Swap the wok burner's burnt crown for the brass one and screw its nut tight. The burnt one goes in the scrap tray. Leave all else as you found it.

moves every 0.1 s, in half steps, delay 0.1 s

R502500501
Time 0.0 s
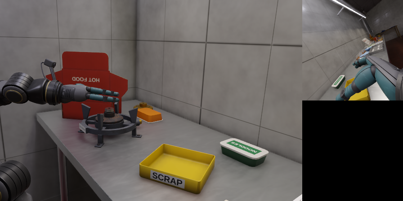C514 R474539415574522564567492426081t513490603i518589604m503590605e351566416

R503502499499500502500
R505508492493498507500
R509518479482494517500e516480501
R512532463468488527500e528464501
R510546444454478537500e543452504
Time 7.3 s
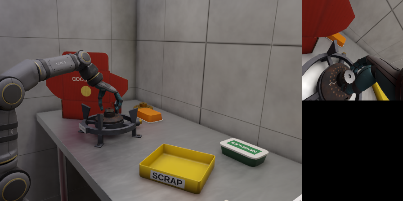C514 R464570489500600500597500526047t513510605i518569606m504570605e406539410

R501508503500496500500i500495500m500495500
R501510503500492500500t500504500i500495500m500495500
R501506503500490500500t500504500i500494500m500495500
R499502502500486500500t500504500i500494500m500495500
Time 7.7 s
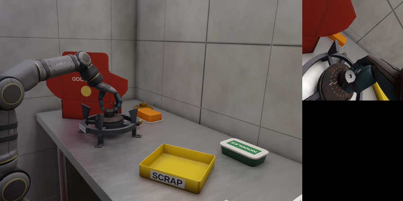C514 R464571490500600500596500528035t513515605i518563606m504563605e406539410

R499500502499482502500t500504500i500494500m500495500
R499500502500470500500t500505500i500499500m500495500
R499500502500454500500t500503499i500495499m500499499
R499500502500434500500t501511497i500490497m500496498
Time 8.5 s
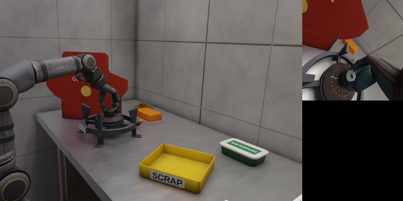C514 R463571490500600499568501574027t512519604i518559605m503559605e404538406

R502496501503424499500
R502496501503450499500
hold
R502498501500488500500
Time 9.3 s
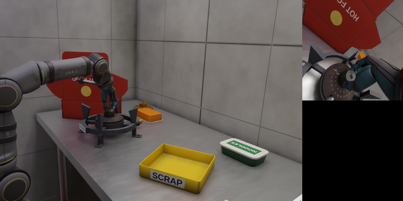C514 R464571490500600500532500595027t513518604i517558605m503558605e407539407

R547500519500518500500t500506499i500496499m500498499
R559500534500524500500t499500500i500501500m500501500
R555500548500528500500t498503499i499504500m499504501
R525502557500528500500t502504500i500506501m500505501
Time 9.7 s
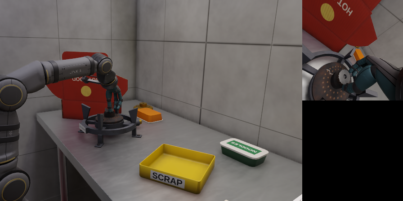C514 R471571493500600500541500591032t510513605i518558605m503558605e410539412

R494500553500530500500t504502499i500504500m500504500
R469500537501530498500t504497500i500506500m500507500
R454500515500530500500t505494500i500506500m500506500
R452500485500530500500t505491501
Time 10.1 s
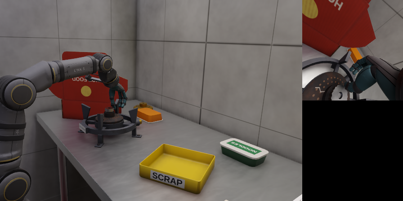C514 R468570500500600500556500583034t514519604i517566605m503566605e411540415

R464500460500530500500t503489501
R488500445500530500500t500488501
R515500441500528500500t497491500m501500500
R540500454500528500500t496495500
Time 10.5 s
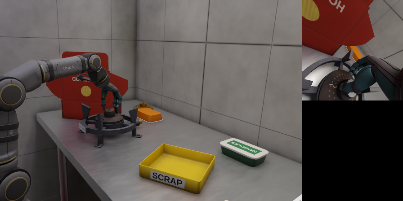C514 R465570493500600500567500574046t517508605i518567605m503566605e406539408

R555500474500528500500t495498500
R557500501498528499500t495501500
R550500526498528499500t496504500
R528500542498528499500t498506500
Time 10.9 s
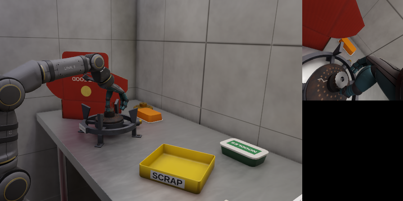C514 R473570491500600500577500563050t509504604i518567605m504566605e408539411

R502500549500530500500t502508500
R473500542500530500500t505507500
R453500524500530500500t508504500
R446500495500528500500t509498501
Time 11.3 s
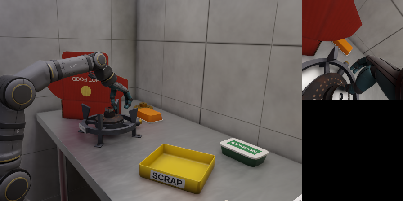C514 R472570497500600499586501551033t509521603i518567605m504566605e411540416

R450500470501528498500t507491501
R475502448501528498500t502488501
R500502438500528500500t498489501
R529500445500528500500t494492501
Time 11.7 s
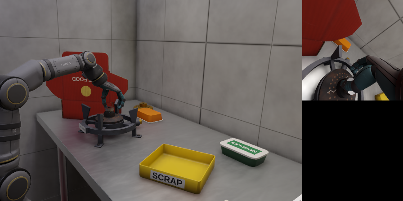C514 R467570490500600500593500536046t520508604i518567605m504566605e407539411

R548500462500528500500t493497500
R557500490500530500500t493502500
R552500515500530500500t495506500
R533500538500528500500t499509500
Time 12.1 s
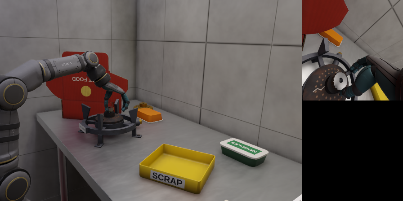C514 R474570487500600500597500523050t508504604i518567605m504566605e409539413

R509500549500528500500t503509501
R478502545500528500500t506506501
R456502531500528500500t509501501
R445502504498530499500t508496501
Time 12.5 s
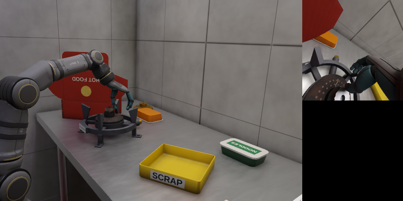C514 R474569493500600500600500508033t511521604i518567605m504566605e412541421

R445502478498530499500t505491501
R463502454498530499500t500488501
R487500439500528500500t495489501
R515500441499528502500t493493500
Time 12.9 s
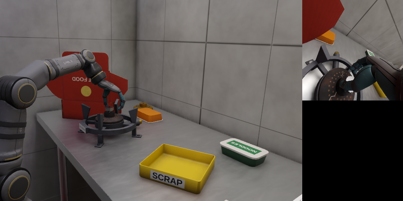C514 R467569489500600500600500492046t520508605i518567605m504566605e410540418

R538500453499528502500t492499500
R552502479499528502500t493505500
R553502506498528499500t497508500
R537502531498528499500t501508500
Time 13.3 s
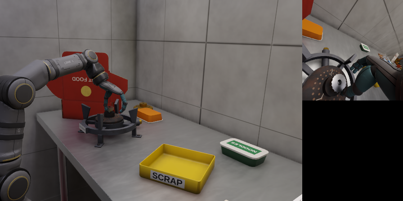C514 R474569484500600500597500476045t505509604i518567605m504566605e411540420

R514500548500528500500t505507500
R485502548500530500500t507502500
R459502538500530500500t507498500
R439502517500528500500t505494501
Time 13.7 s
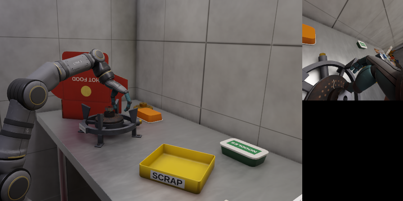C514 R474569490500600500593500463034t514520603i518567605m504566605e415544430

R427502498500526500500t501491501
R443500489500520500500t496490501
R466500490t496494500
Rt497498500
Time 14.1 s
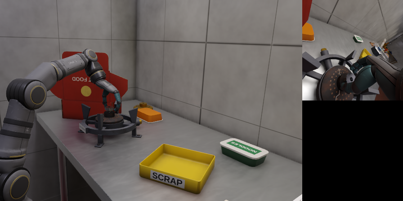C514 R464569490500600500588500452044t514509604i518567605m504566605e413544429

Rt498502500
hold
hold
R500500500500496500500t500503500i500497500m500497500
R500500500500492500500t500505500i500495500m500495500
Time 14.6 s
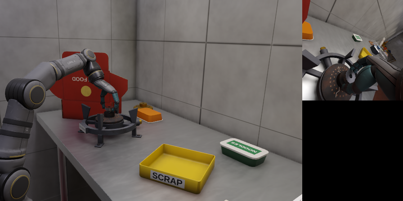C514 R464569489500600500588500452041t513512604i518566605m504566605e412544429

R499500502500484500500t500505500i500495500m500495500
R499498502500478500500t500505500i500495500m500495500
R500498500500462500500t500504500i500495500m500495500
R500498500500446500500t500504500i500499500m499500500
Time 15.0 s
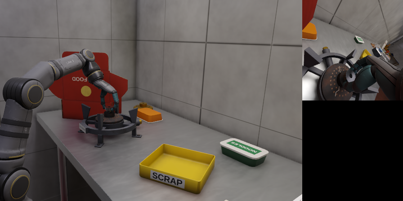C514 R464569490500600500592500461031t513517605i518561606m504560606e411542426

R500498500500420500500t500502499i500497499m500499499
R500498500500400500500t500508499i500494499m500497499
R500498500500384500500t501514497i500489498m500494499
R500498500500376500500t501515496i500489497m500494498
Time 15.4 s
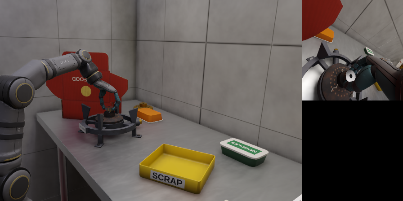C514 R464569490499600500600501507028t513519604i518560606m503560605e408539415

R500498500500372500500t501516496i499488497m500493498
R500498500502372501500i499488497
R501498498503370499500
R503496499503370499500
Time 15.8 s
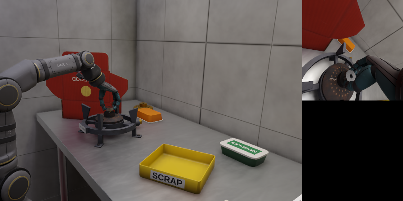C514 R463569490499600499573502568027t513519604i518559605m503560605e406539406

R503496499503372499500
R502496501503376499500
R502496501503390499500
R502496501502406501500
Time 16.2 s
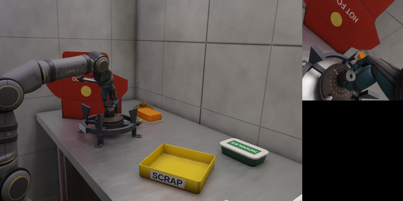C514 R464569489500600499516501599027t513519604i518559605m503559605e409539409

R502494501502428501500
R502494501502448501500
R502494501500468500500
R500496500500484500500
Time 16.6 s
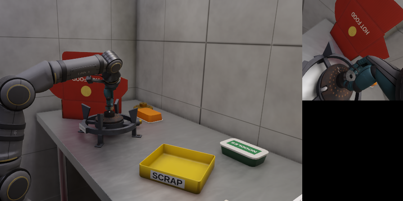C514 R464568489500600500483500599027t513519604i518559605m503559605e413540416

hold
hold
hold
R505478496500502500500
R515460488500506500500
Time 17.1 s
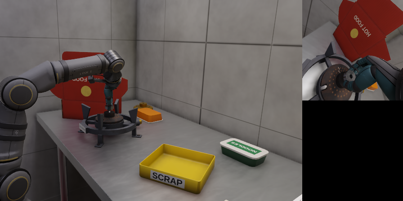C514 R464568489500600500481500598027t513519604i518559605m503559605e413540416

R542454461500518500500
R572464434500530500500
R595478409500540500500
R607490398500544500500
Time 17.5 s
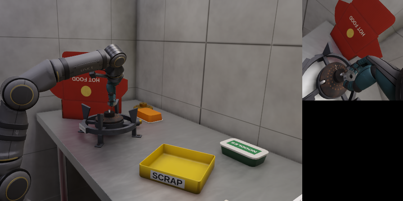C514 R470562483500600500490500599027t513519604i518559605m503559605e415540416

R612500391500546500500
R612510391500546500500
R602538402500548500500
R588570417498548499500
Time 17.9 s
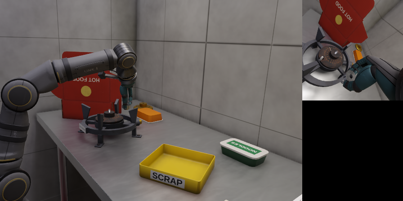C514 R487562467500600500514500599027t513519604i518559605m503559605e418541415

R562608442498548499500
R535630465498546499500
R513636484498542499500
R503626495498534499500
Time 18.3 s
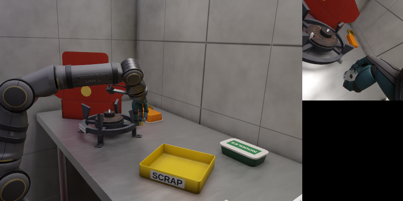C514 R497578458500600500539500592027t513519604i518559605m503559605e414540410

R500600500500524500500
R500570500
R499542502500506500500
hold
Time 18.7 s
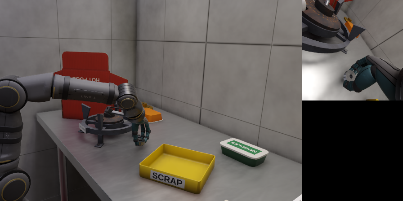C514 R497593457500600500550500586027t513519604i518559605m503559605e413539409

hold
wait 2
Rt501508498i500494499m501497499
Rt500501500i500499500m500499500
R500500500t500499500i500501500m500501500
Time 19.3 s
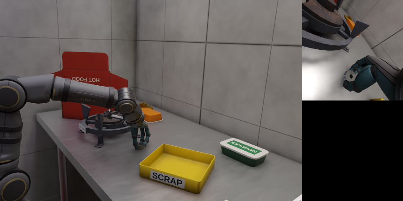C514 R497595458500600500551500586031t513517604i518560605m503560605e413539409

R500498500t500499500i500502500m500502500
R502494501t500499500i500502500m500503500
R502488501t500498500i500503500m500503500
R502470501t500492500i500508500m500508500
R502450501501502503500t500487500i500513500m500513500
R503422499508508510500
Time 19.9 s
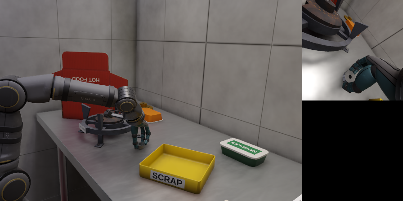C514 R497592458500600500551500586042t512512604i518566606m503566605e412539409

R503398499514516519500
R498384503521522526500
R489382510525526531500
R470394528529528533500
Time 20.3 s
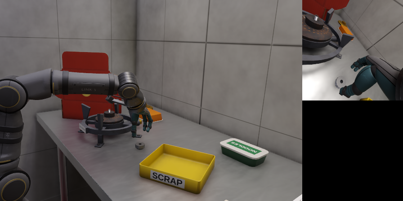C514 R497577458491599508557499582059t512503604i518575606m503575605e414539410

R452414545531528532500
R432442563531528532500
R420468574532528531500
R414488580534528529500e458496437
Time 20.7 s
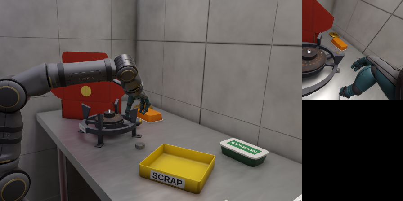C514 R489564465477594526569497572059t512503604i518575606m503575605e411539406

R410498582535528527500e458500429
R410502580536526526500e462504430
R415506576535524523500
R430512564528520516500
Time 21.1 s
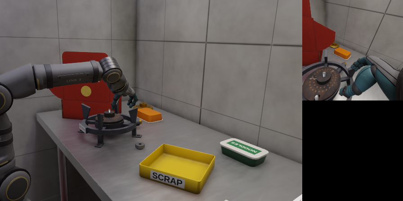C514 R475563478469583546580496560059t512503604i518575606m503575605e404539396

R447518549521514511500
R469518530
R483512515
hold
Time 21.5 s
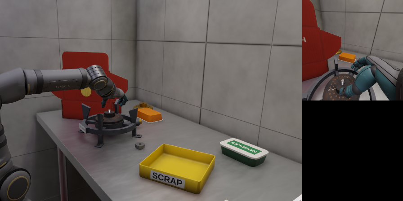C514 R467565486468576557584495554059t512503604i518575606m503575605e402540392

hold
hold
hold
R496518509t500506500i500496500m500495500
R493536517
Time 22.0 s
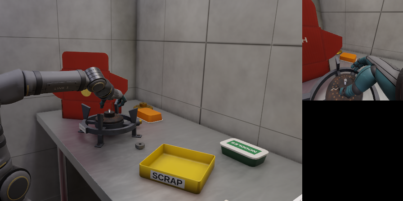C514 R466566486468575558584495554059t512503604i518575606m503575605e402540392

R491552518i500496500m500495500
R494554513t500505500i500496500m500495500
R497540508t500505500i500495500m500495500
Ri500495500m500495500
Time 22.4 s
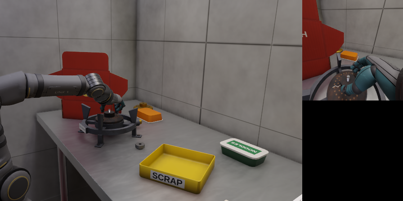C514 R465574489468575558584495554044t513511604i518568606m503567605e402540392

Rt500504500i500495500m500495500
Rt500499500i500495500m500495500
Ri500494500m500495500
Rt499500500i500499500m500499500
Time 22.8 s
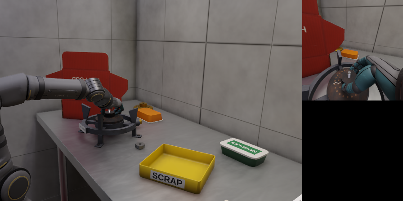C514 R465575489468575558584495553039t513511604i518563606m503562606e402540392

Rt500510499i500495499m500498499
Rt501519497i500490498m500496499
Rt502524495i499486497m500493498
Rt501522495
Rt501523495i499485496m500491498
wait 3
R500480500
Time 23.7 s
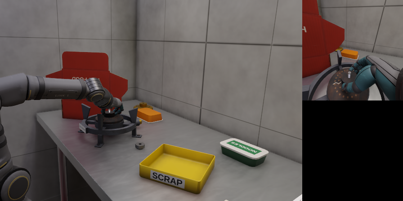C514 R465575489468575558584495554035t513514604i518562605m503561605e402540392

R500458500
R502432501
R505410496
R515396484500506500500t505522495i500491498m502490497
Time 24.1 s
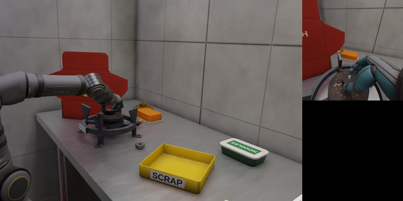C514 R464568489468575557584495554033t510515604i518558605m502562606e402540393

R529394466500512500500
R553416437500522500500
R572440411500528500500m501489496
R589468393500532500500
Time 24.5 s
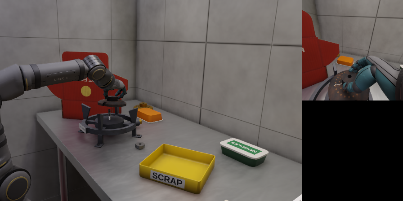C514 R471555482473576560589495546033t512515604i518558605m503563606e401540393

R596482386500532500500
R597494384500532500500
R597496384500532500500
R597496384500532500500
